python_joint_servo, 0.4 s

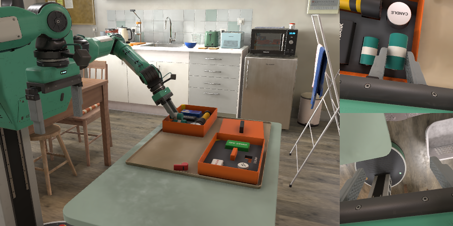R joints 112 60 -92 126 -71 98 -112, 431 -254 291, 0 0 -100, 0 -100 0, 110. L joints 83 103 -106 136 46 -47 52, 423 459 84, 58 1 -82, 3 -100 0, 31. Torso joints 584. Base. Camera 895 -741 510, -36 88 -31, 93 38 0
right.servo_j([1.957, 1.045, -1.598, 2.206, -1.231, 1.702, -1.962])
right.gripper.move(0.110)
left.servo_j([1.454, 1.791, -1.854, 2.373, 0.801, -0.825, 0.901])
left.gripper.move(0.031)
torso.move(0.584)
base.move(0.000, 0.000, 0.000)

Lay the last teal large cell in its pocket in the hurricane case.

left.servo_j([1.443, 1.782, -1.876, 2.365, 0.758, -0.805, 0.931])
left.gripper.move(0.027)
